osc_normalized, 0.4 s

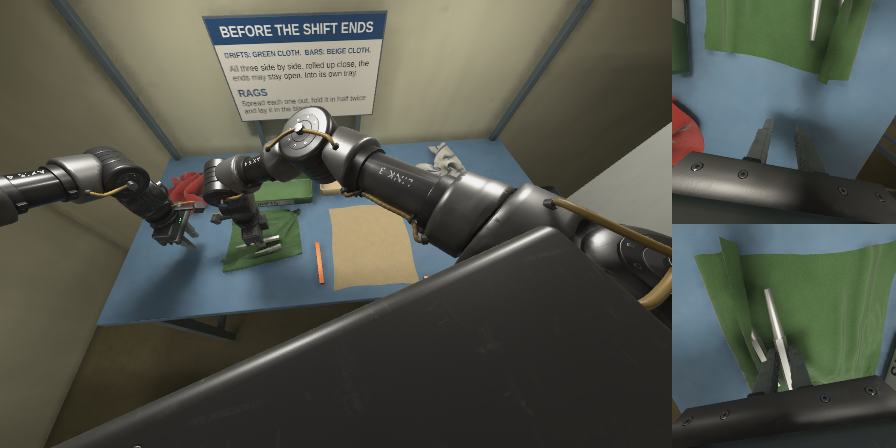R 528 62 28, 0 0 -100, 99 -13 0, 15. L 584 248 72, 0 0 -100, -95 30 0, 30. Base. Head -23 57. Camera 115 -27 670, 50 -21 -84, -39 -92 0

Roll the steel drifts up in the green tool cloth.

[0.004, 0.001, -0.056, 0.000, 0.000, 0.000, 0.86, 0.000, 0.000, 0.000, 0.000, 0.000, 0.000, 0.45, 0.000, 0.000, 0.000, 0.000, 0.000]
